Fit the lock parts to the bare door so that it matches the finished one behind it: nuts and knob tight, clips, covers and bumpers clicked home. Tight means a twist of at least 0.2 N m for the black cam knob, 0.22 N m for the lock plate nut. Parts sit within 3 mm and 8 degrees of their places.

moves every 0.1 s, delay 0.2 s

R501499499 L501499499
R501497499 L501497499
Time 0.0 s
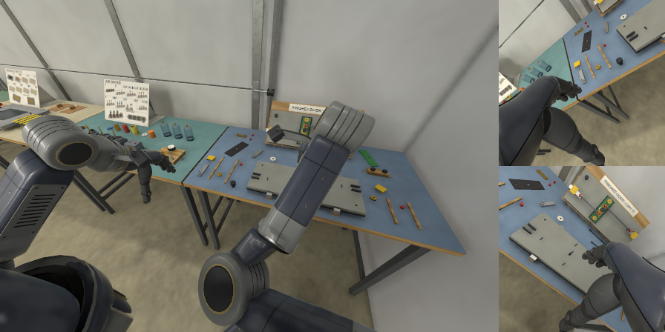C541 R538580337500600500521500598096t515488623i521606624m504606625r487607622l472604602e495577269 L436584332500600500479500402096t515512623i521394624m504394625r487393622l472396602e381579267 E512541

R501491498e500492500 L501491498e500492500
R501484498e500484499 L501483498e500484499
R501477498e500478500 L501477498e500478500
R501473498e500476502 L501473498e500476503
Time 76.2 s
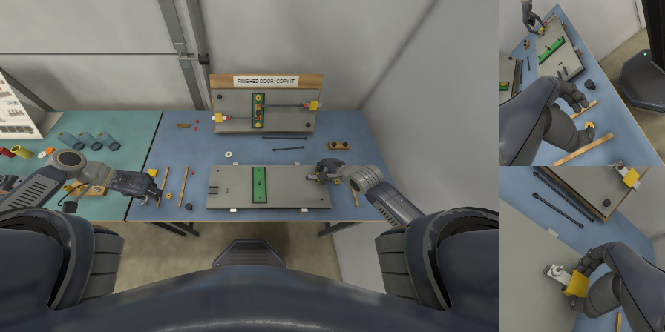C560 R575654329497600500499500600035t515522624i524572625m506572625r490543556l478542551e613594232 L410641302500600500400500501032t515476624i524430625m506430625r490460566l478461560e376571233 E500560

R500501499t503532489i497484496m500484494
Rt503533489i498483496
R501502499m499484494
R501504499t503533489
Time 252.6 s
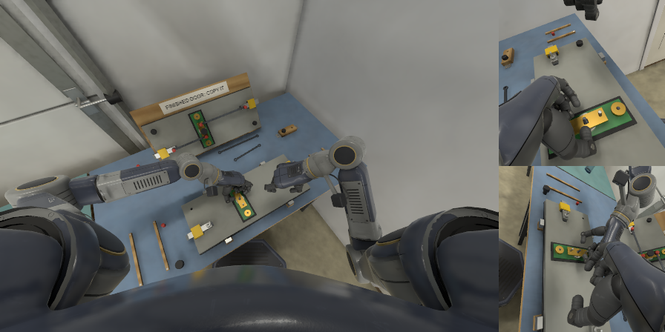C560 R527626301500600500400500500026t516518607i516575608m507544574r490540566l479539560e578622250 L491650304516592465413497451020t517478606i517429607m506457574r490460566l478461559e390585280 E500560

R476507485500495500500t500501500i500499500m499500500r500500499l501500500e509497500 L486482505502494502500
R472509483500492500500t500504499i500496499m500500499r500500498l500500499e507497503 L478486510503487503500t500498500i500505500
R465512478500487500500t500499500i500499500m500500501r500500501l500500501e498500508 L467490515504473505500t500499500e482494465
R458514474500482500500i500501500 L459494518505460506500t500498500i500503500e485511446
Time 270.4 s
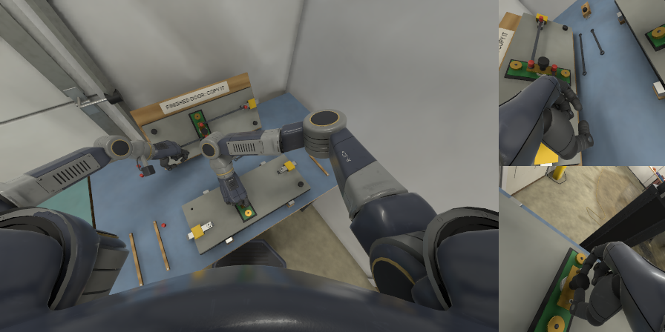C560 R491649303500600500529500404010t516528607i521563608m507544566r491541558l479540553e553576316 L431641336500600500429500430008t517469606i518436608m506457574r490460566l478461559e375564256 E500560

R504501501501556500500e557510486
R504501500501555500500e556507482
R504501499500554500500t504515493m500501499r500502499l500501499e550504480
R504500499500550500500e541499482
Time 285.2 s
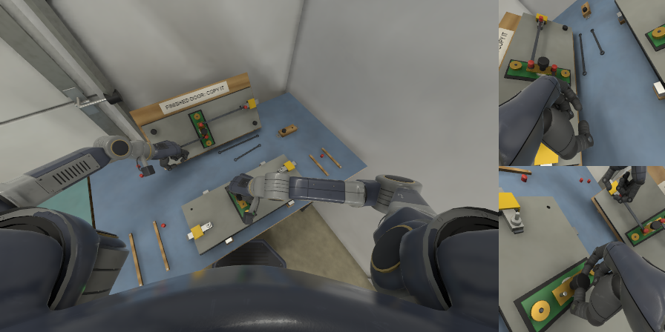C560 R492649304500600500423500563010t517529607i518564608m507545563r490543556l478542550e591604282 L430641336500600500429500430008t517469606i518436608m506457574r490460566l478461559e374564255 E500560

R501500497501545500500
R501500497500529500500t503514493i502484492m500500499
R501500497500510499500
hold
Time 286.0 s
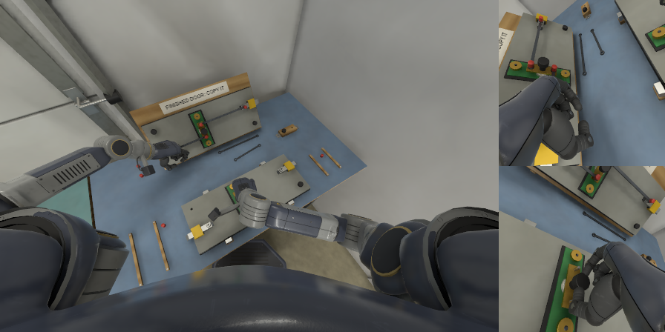C560 R492649304500600500473500596011t518529607i517564608m507545562r490543556l478542550e575620267 L430641336500600500429500430008t517469606i518436608m506457574r490460566l478461559e374564256 E500560

R501499498500487499500t499497500i500502500
R500499498500475500500t499496501i500503500
R500499499500465500500t499495500i500503500
R501499499500457500500t499497500i499504499m500499505r500500503l500498504e537458538
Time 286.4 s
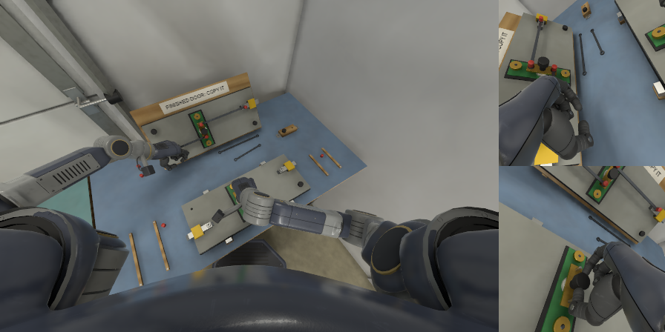C560 R492649304500600500453500588015t518526607i517567609m507545562r490543556l478542550e581615272 L431641336500600500429500430008t517469606i518436608m506457574r490460566l478461559e375564256 E500560

R501500499500454500500m500499506r500499504l500499503
R501500500500457501500i500501500m500500506r500498507l501498506
R500499500500462501500m499500506r500499504l501499502
R500499500500465501500i500499500m499500506r500501504l501498503
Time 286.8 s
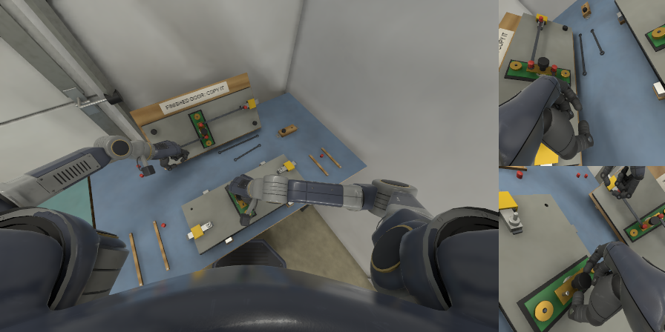C560 R491650304501600500409501542019t517523607i517571608m507544568r490541560l478540554e594596290 L430641336500600500429500430008t517469606i518436608m506457574r490460566l478461559e374564256 E500560

R500499500500467501500r500500502l501499503
R500499501500468501500r500500502e487459529
R500499501500467500500
R499499500500464500500r500499501l500500501
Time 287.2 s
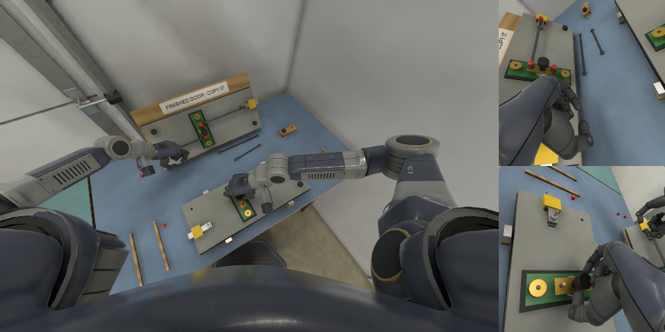C560 R492649304500600500400500492019t517523607i517570608m506544574r490541564l479538558e591575305 L430641336500600500429500430008t517469606i518436608m506457574r490460566l478461559e374564256 E500560

R499499498499460501500r500499501
R499499497499455501500
R500499497500450500500r500500501l500501501e460507514
R500500498500447500500e451498517
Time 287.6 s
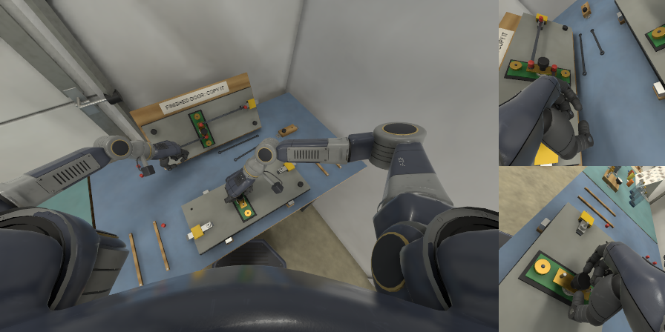C560 R491649304500600500423500437018t517523607i517570608m506544574r490540565l479538559e582577310 L430641336500600500429500430008t517469606i518436608m506457574r490460566l478461559e374564256 E500560

R499500498500447500500
R500500498500447500500e445492512
R501499498501446500500
R501499498501446500500e448488504
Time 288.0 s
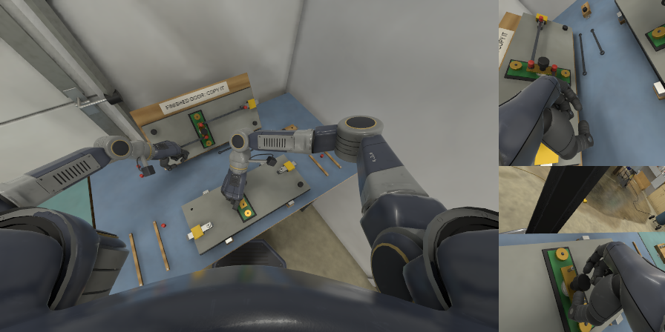C560 R491649303499600499492499400018t517523607i517570608m506544574r490541566l479539560e560575316 L430641336500600500429500430008t517469606i518436608m506457574r490460566l478461559e375564255 E500560

R501500498501447500500
R502501499501447499500e457489497
R502501498501447499500
R502500499500461500500e475490497
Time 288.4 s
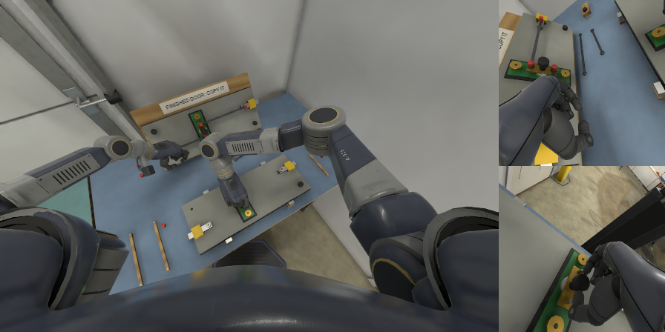C560 R491649303500600499568500426018t517523607i517570608m506544574r490541566l479539560e540570316 L431641336500600500429500430008t517469606i518436608m506457574r490460566l478461559e375564255 E500560

R501500499500483500500
R501500499500496500500
hold
Rt500501500i500499500
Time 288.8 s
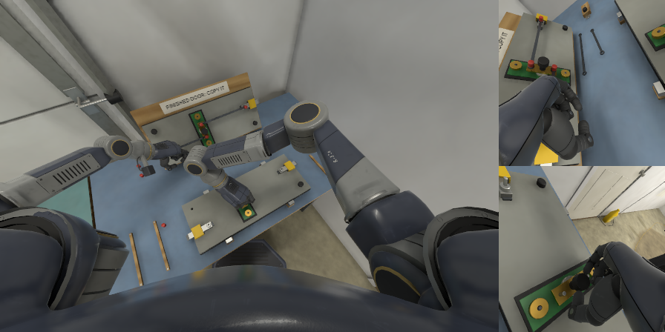C560 R491649303500600499589500455018t517523607i517570608m506544574r490541566l479539560e534567316 L431641336500600500429500430008t517469606i518436608m506457574r490460566l478461559e375564256 E500560

Rt501505500i501495500
hold
Ri501495500
R502499499500501500500t500499500i501495500
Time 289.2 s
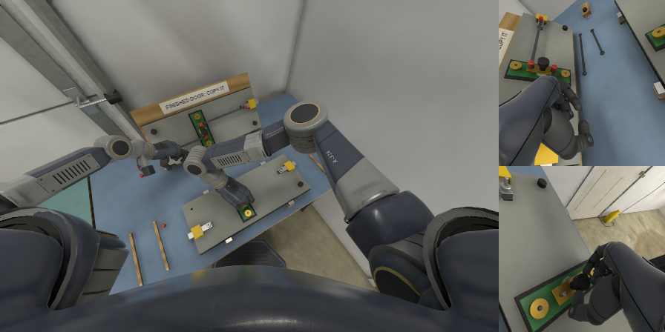C560 R491649303500600499589500455013t517527607i518567608m506544574r490541566l479539560e533567316 L431641336500600500429500430008t517469606i518436608m506457574r490460566l478461559e375564256 E500560

Rt499500499i500497499
R501500499t500507497i501492496m500500498r500500498l500500498
Rt501514494i502488493m501500497r500500497
R501499499501501500500t502515494i503487493l501500497
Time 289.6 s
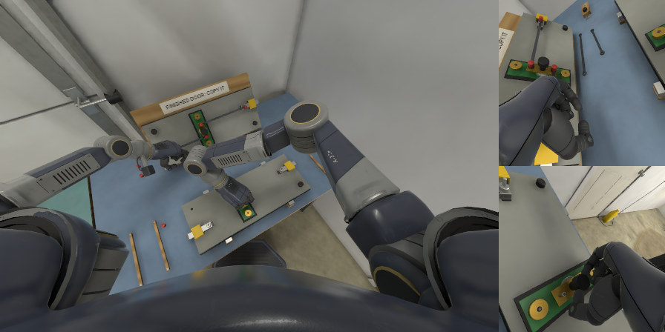C560 R491649303500600499589499454012t517527606i518564608m506544573r490541566l479539560e534568316 L431641336500600500429500430008t517469606i518436608m506457574r490460566l478461559e375564256 E500560

R501499499501504500500t502516494i503485493m500500497r500500497
R501499500500510500500t502516493m500500497r500500497l501501497
R501499500500519500500i501484492m500500497
R501500500500529501500m500500497r500500497l500500498e517508502
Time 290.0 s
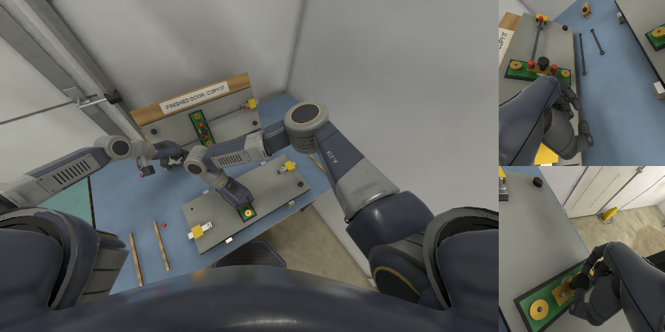C560 R491649303500600500585499448011t517528607i520564608m506544569r490540562l479540556e535568316 L431641336500600500429500430008t517469606i518436608m506457574r490460566l478461559e375564256 E500560

R501500500500539501500m500500497l500500498
R501500500500548500500m500500497r500501497l500500498e534508503
R502500500500553500500
R502500501500554500500m500501497r500501498l500501498e550510498
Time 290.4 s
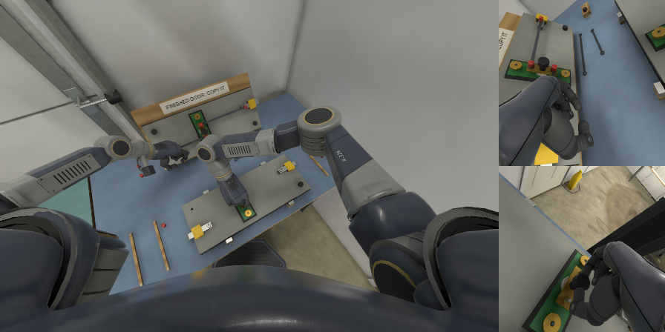C560 R491649303500600499543500410010t518528607i518564608m506544566r490541559l479540554e546572317 L431641336500600500429500430008t517469606i518436608m506457574r490460566l478461559e375564256 E500560

R503500500500554500500
R503500500501554500500r499501498e555509489
R503500500501553500500
R504500500500552501500e550503483
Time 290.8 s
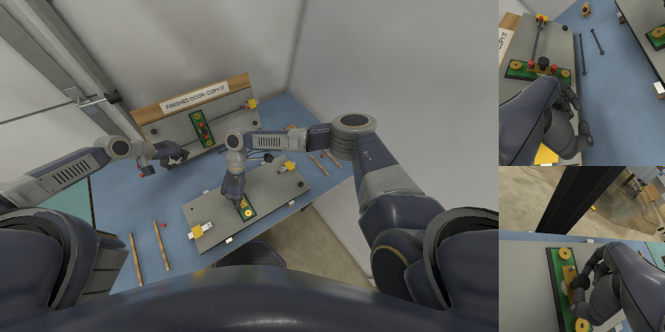C560 R491649304500600500463500407011t517529607i517564608m506545563r490542557l478541552e568576314 L431641336500600500429500430008t517469606i518436608m506457574r490460566l478461559e375564255 E500560

R504500500500550501500e543496485
R504500499501545500500e534491488
R504500499501540500500e523487493
R504500499500536500500e516489495
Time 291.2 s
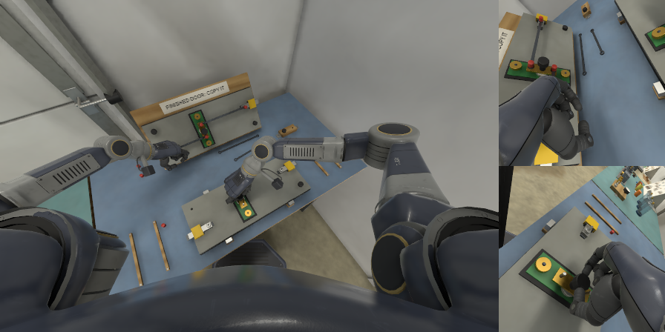C560 R491649304500600500410500457011t517529607i517564608m506545563r490542556l478541552e586575308 L431641336500600500429500430008t517469606i518436608m506457574r490460566l478461559e375564256 E500560

R504500498500532500500e516510487
R504500497500530500500e516528478
R504500497500529500500e512537473
R503500497501528500500e506540471
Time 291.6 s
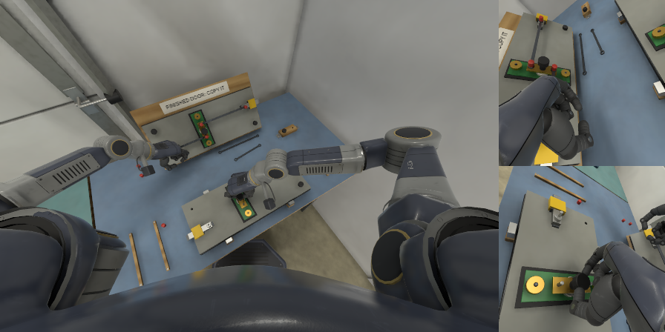C560 R491649304500600499400500506011t517529607i517564608m506545563r490542556l478541552e593579302 L431641336500600500429500430008t517469606i518436608m506457574r490460566l478461559e375564255 E500560

R503500496501529499500
R503500496500531499500
R503500497500537500500
R502500496500543500500
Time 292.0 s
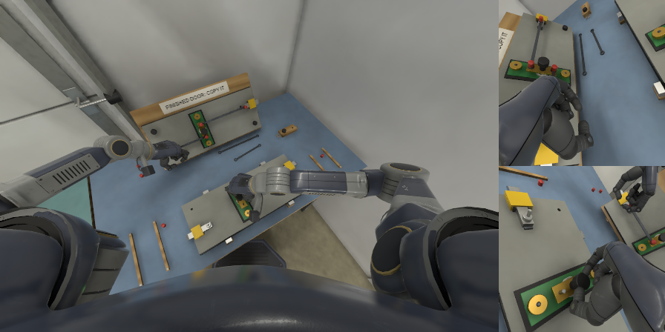C560 R492649304500600500413500549011t517529607i517565608m506545563r490542556l478541552e594597288 L431641336500600500429500430008t517469606i518436608m506457574r490460566l478461559e375564255 E500560

R502500496500547499500
R501499497500547499500e452540463
R501500496500535499500
R501500497501516499500
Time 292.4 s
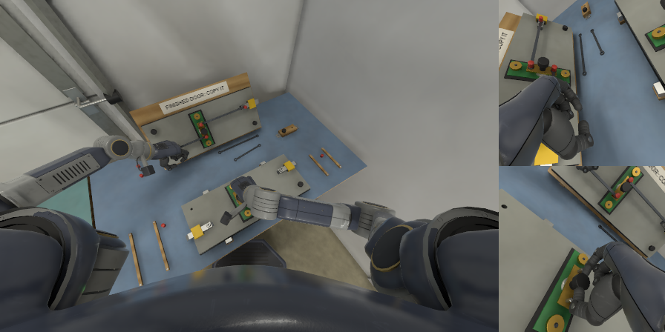C560 R492649304500600499464500593011t518529607i517564608m506545563r490542556l478541552e578617271 L430641336500600500429500430008t517469606i518436608m506457574r490460566l478461559e374564256 E500560

hold
R501500497500500500500
hold
Rt501514494i503484491r500501500l500501499
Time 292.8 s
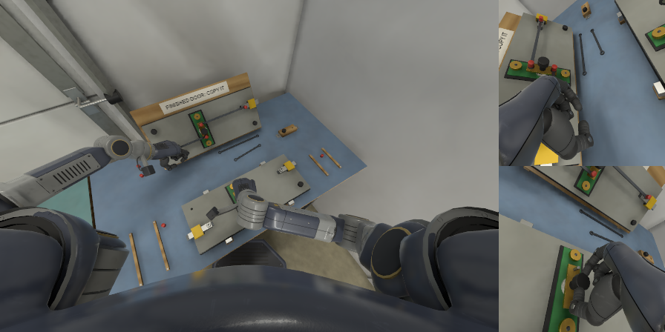C560 R492649304500600500478500597011t518529607i517564608m506545563r490542556l478541552e573620267 L430641336500600500429500430008t517469606i518436608m506457574r490460566l478461559e374564256 E500560

Rt500507497i501492496
R501499497500499500500t500499500i500499500r500499500l500500501
R501499497500495500500t500498500i500502500r500499500l500499501
R501499498500490500500t500496501i500503500
R501498498500480500500t500496501i500503500
R501499499500469500500t499496500i499504499m500499503r500499502l501500502
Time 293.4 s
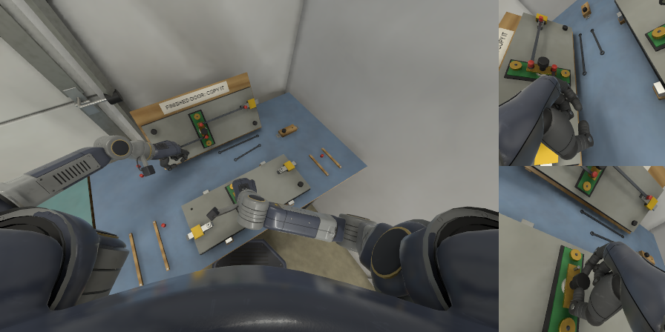C560 R492649304500600500473500596013t518528607i517566609m506545563r490542556l478541552e576619269 L431641336500600500429500430008t517469606i518436608m506457574r490460566l478461559e375564256 E500560

R501500500500460500500t499498499i499504499m500499506r500499504
R501500500500453500500i500502499l501498505
R500499500499453500500m500500506r500499506l500499503
R500499500499458501500i500499500m500500506l500500503
